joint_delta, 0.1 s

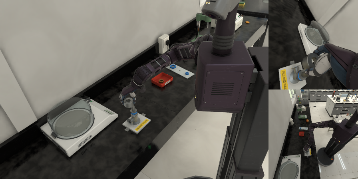R joints 35 56 -56 120 30 -66 52, 458 -185 192, 0 0 -100, 99 14 0, 47, tips 12 10 104, 17 69 105, 3 70 105, -11 62 102, -24 64 91. Torso joints 840. Base. Camera 181 689 970, 21 -77 -60, -98 -18 -10

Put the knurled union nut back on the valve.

R472553519510525550474485t502528494i500483498m501488498r501499499l500500500 T499 B500500500
